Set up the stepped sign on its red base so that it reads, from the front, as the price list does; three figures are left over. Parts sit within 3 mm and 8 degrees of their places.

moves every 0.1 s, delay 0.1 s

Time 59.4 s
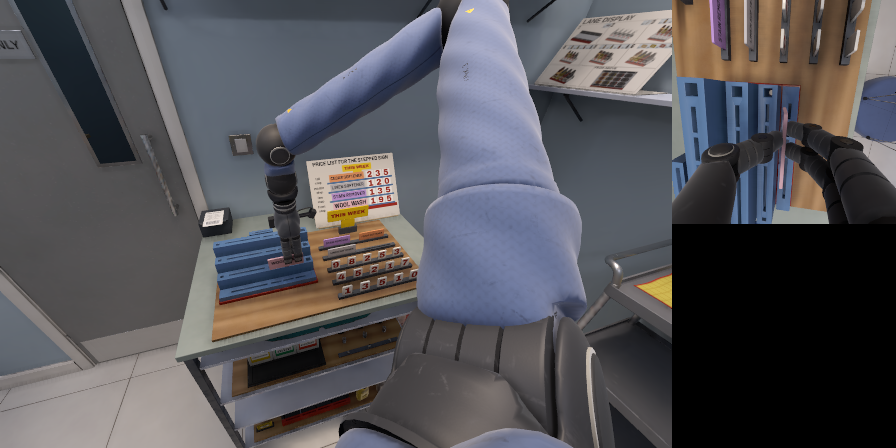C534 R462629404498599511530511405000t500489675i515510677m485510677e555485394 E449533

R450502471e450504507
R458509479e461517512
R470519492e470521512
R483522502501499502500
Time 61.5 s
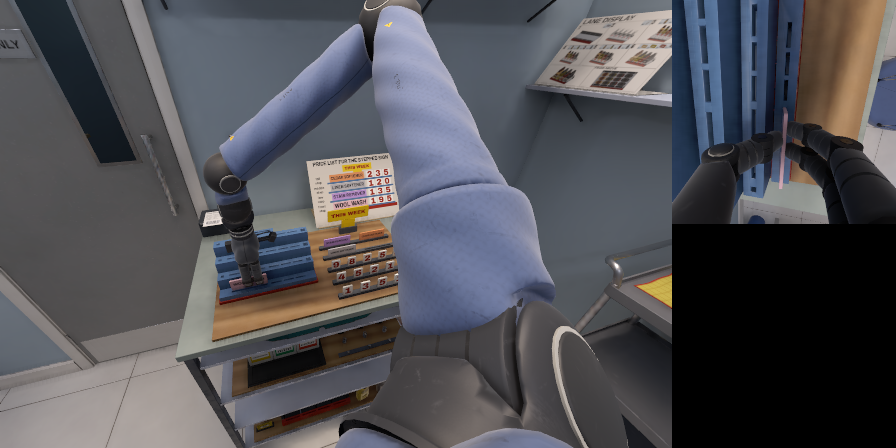C534 R436641394496599513530513406000t500489675i515510677m485510677e525490399 E449533

R499502499500499500500
R499503499
R499503498
R499502498
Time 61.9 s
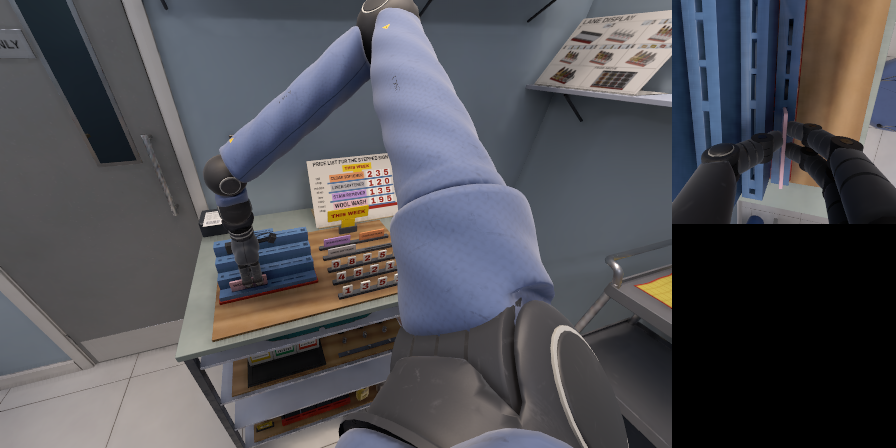C534 R436643394496599513531513406000t500489675i515510677m485510677e524491399 E449533

R500502499
R500502499
R500501499
R500500499
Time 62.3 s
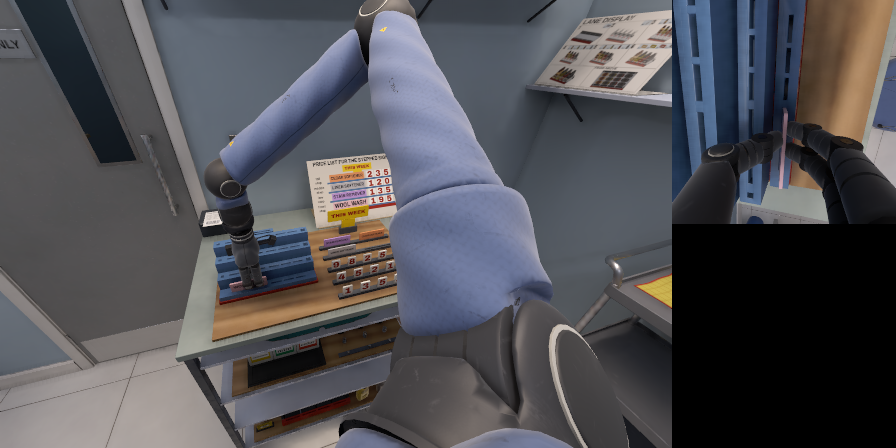C534 R436644394496599513531513406000t500489675i515510677m485510677e523491399 E449533

hold
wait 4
R499498498
hold
hold
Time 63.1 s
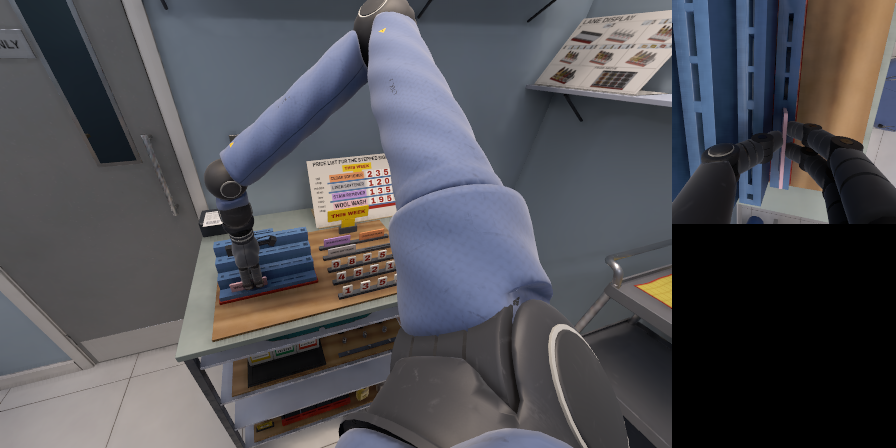C534 R435645394496599513531513406000t500489675i515510677m485510677e522492400 E449533

Rt500522489m500481491
Rt500511495i500491496m500490496
R501498497t500499500i500500501m500500501
Rt500499500i500502500m500502500
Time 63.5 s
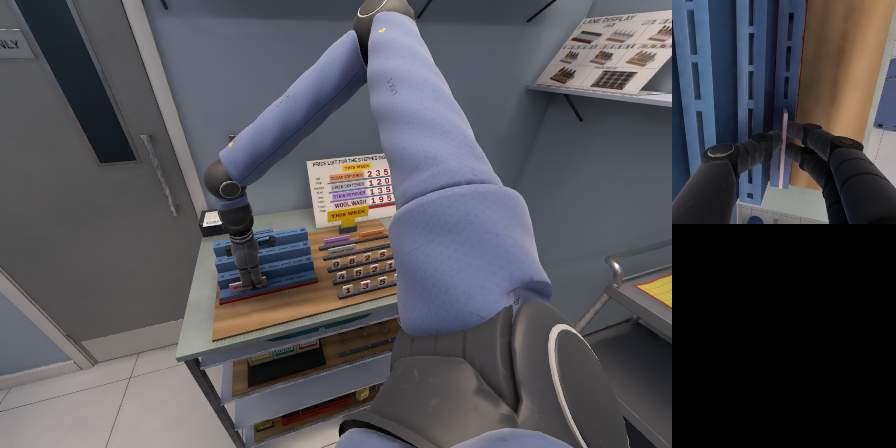C534 R435645394496599513531513406000t500488676i515510677m485510678e522492399 E449533

Rt500498500i500503500m500503500
Rt500498499i500503499m500503499
hold
hold
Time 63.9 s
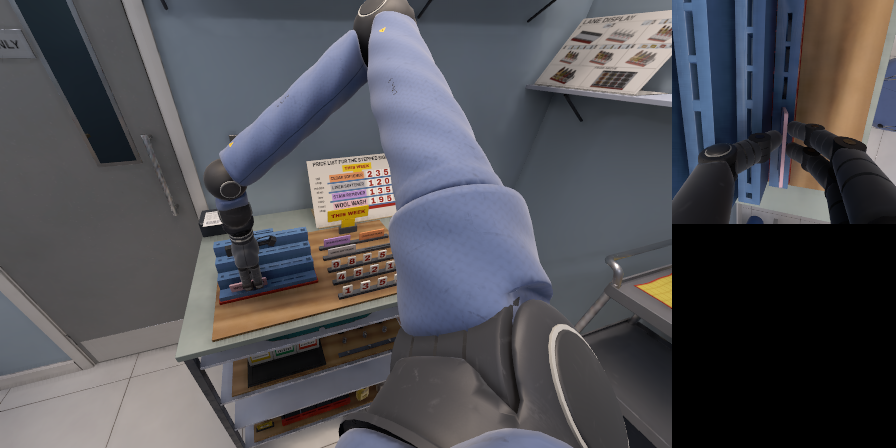C534 R435645394496599513531513406006t500485675i515514677m485513678e522492399 E449533

R500498498501500501500t500499500i500501500m500502500
R500495498506500502500t500498501i500502500
R500493498510501503500e497497499
R500492499511501503500i500501501e500505503
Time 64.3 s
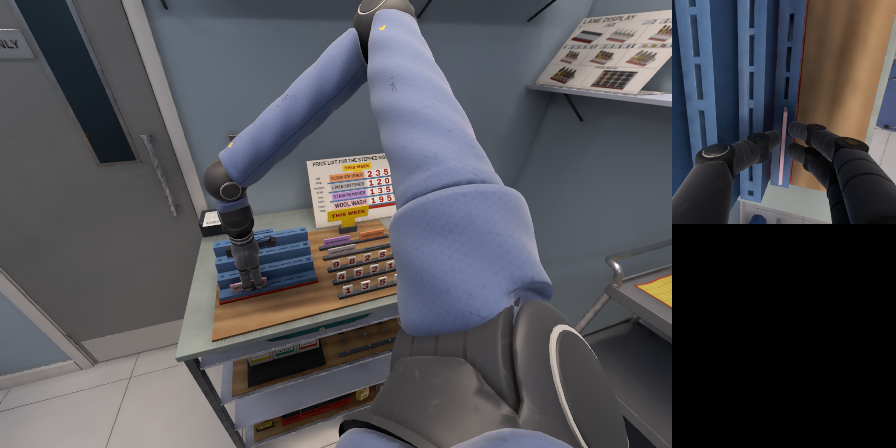C534 R435644394494598518530519407009t500484676i515515677m485515677e522491399 E449533

R500494500510500503500t500499501i500501501m500501501e503513507
R499497503508500503500e501511506
R499498503507500502500
R499498502
